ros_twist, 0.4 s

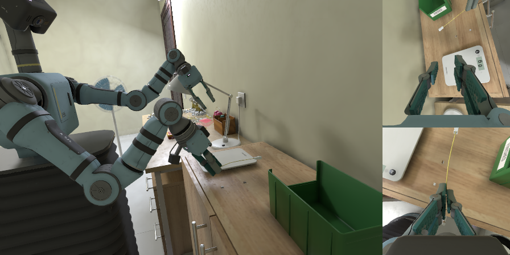R 522 -226 900, 52 14 -84, 32 -95 4, 1. L 584 22 1061, 34 -55 -76, -86 15 -49, 32. Camera 350 -806 1195, 19 95 -26, 97 -22 -11

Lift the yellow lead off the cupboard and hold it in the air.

right_twist: {linear: {x: 0.061, y: 0.091, z: 0.061}, angular: {x: -0.06, y: -0.27, z: 0.66}}
right_gripper: {position: 0.000}
left_twist: {linear: {x: -0.004, y: -0.002, z: 0.019}, angular: {x: 0.04, y: -0.04, z: -0.07}}
left_gripper: {position: 0.032}
